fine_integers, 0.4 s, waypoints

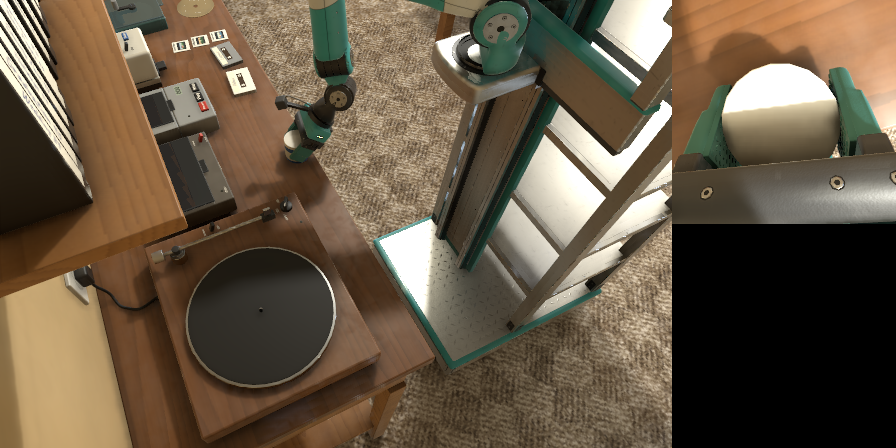R 613 -253 834, 60 -12 -79, -19 -98 0, 59. Camera 883 533 1752, -24 -49 -84, -90 43 0
61326,-25276,83393,29024,-2762,9917,5918

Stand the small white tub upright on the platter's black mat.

61342,-25250,87796,29040,-2702,9928,4939
